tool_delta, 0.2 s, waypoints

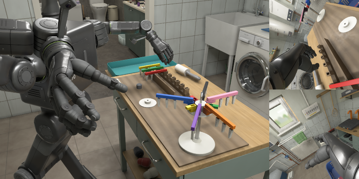R -50 217 368, 84 42 -34, -34 -8 -94, 96, tips 15 -12 123, 21 106 124, 4 106 125, -13 107 122, -28 104 102. L 157 556 1374, 39 92 9, -41 8 91, 28, tips 15 -26 124, 21 -68 125, 4 -68 125, -12 -69 122, -28 -71 109. Base. Camera 724, -1 47 88, 100 3 0

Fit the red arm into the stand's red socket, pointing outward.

R500500500500500500500 L491561528498499510501t500500500i500500500m500500500r500500500l500500500
